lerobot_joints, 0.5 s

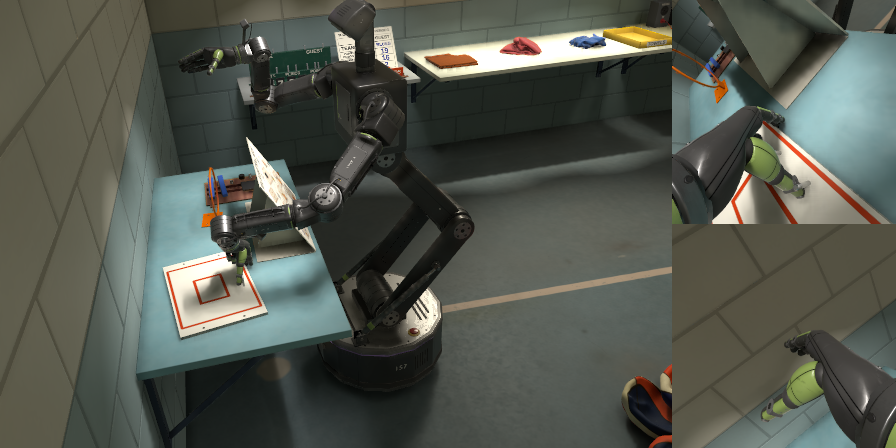R joints 66 34 -27 126 22 -91 112, 539 -158 1254, 74 62 -26, 67 -73 17, 96, tips 15 -12 123, 21 106 124, 4 106 125, -13 107 122, -28 104 102. L joints 51 31 -47 52 84 -90 -101, 517 255 727, 3 9 -100, 33 94 9, 96, tips 11 12 123, 24 -106 124, 8 -108 125, -10 -41 66, -21 -39 59. Torso joints 380. Base. Camera 585 1723 1724, -21 -84 -51, -96 28 -6
{"right_j1.pos": 66.4, "right_j2.pos": 33.9, "right_j3.pos": -27.5, "right_j4.pos": 126.1, "right_j5.pos": 22.0, "right_j6.pos": -91.0, "right_j7.pos": 112.2, "right_grip.pos": 100, "right_thumb_x.pos": 14.9, "right_thumb_y.pos": -12.0, "right_thumb_z.pos": 123.1, "right_index_x.pos": 21.1, "right_index_y.pos": 105.6, "right_index_z.pos": 124.2, "right_middle_x.pos": 3.9, "right_middle_y.pos": 106.3, "right_middle_z.pos": 125.3, "right_ring_x.pos": -12.5, "right_ring_y.pos": 106.7, "right_ring_z.pos": 121.6, "right_little_x.pos": -28.1, "right_little_y.pos": 104.4, "right_little_z.pos": 102.2, "left_j1.pos": 51.5, "left_j2.pos": 30.7, "left_j3.pos": -47.2, "left_j4.pos": 51.5, "left_j5.pos": 83.8, "left_j6.pos": -89.5, "left_j7.pos": -100.8, "left_grip.pos": 100, "left_thumb_x.pos": 11.4, "left_thumb_y.pos": 11.5, "left_thumb_z.pos": 122.9, "left_index_x.pos": 23.7, "left_index_y.pos": -105.9, "left_index_z.pos": 124.2, "left_middle_x.pos": 8.2, "left_middle_y.pos": -107.8, "left_middle_z.pos": 125.1, "left_ring_x.pos": -10.2, "left_ring_y.pos": -40.6, "left_ring_z.pos": 65.8, "left_little_x.pos": -21.1, "left_little_y.pos": -39.0, "left_little_z.pos": 59.3, "t1.pos": 379.9, "forward.pos": 0.0, "left.pos": 0.0, "turn_left.pos": 0.0}

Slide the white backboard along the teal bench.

{"right_j1.pos": 66.5, "right_j2.pos": 33.9, "right_j3.pos": -27.5, "right_j4.pos": 126.0, "right_j5.pos": 21.9, "right_j6.pos": -91.0, "right_j7.pos": 112.2, "right_grip.pos": 100, "right_thumb_x.pos": 14.9, "right_thumb_y.pos": -12.0, "right_thumb_z.pos": 123.1, "right_index_x.pos": 21.1, "right_index_y.pos": 105.6, "right_index_z.pos": 124.3, "right_middle_x.pos": 3.9, "right_middle_y.pos": 106.3, "right_middle_z.pos": 125.3, "right_ring_x.pos": -12.6, "right_ring_y.pos": 106.7, "right_ring_z.pos": 121.6, "right_little_x.pos": -28.2, "right_little_y.pos": 104.3, "right_little_z.pos": 102.2, "left_j1.pos": 46.9, "left_j2.pos": 36.1, "left_j3.pos": -43.4, "left_j4.pos": 57.6, "left_j5.pos": 84.5, "left_j6.pos": -84.5, "left_j7.pos": -90.9, "left_grip.pos": 100, "left_thumb_x.pos": 17.9, "left_thumb_y.pos": 13.1, "left_thumb_z.pos": 123.0, "left_index_x.pos": 23.7, "left_index_y.pos": -106.0, "left_index_z.pos": 124.5, "left_middle_x.pos": 4.8, "left_middle_y.pos": -104.9, "left_middle_z.pos": 124.9, "left_ring_x.pos": -10.2, "left_ring_y.pos": -40.7, "left_ring_z.pos": 66.1, "left_little_x.pos": -21.6, "left_little_y.pos": -38.8, "left_little_z.pos": 59.5, "t1.pos": 379.8, "forward.pos": 0.0, "left.pos": 0.0, "turn_left.pos": 0.0}
